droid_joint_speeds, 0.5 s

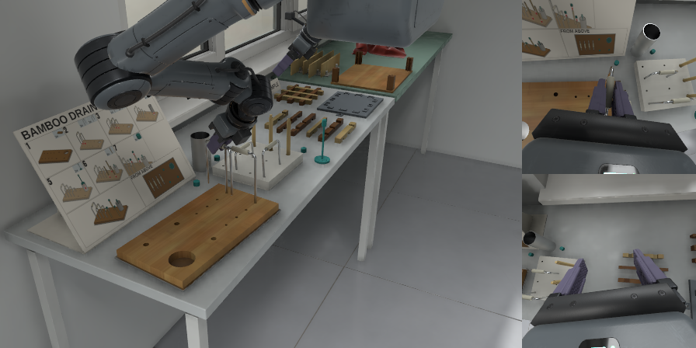R joints 54 95 -95 110 -10 -6 -97, 430 -499 1035, 63 13 -77, 21 -98 0, 84. L joints 57 24 -109 116 -26 -75 -58, 365 -10 974, 62 -19 -76, -29 -96 1, 16. Torso joints 597. Base. Camera -256 928 1483, 42 -78 -46, -88 -47 0

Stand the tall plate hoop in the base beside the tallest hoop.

[0.00, 0.00, 0.00, 0.00, 0.00, 0.00, 0.00, 0.11, -0.19, -0.08, -0.06, -0.03, 0.07, -0.36, 0.23, 1.00, 0.000, 0.000, 0.000, 0.000]
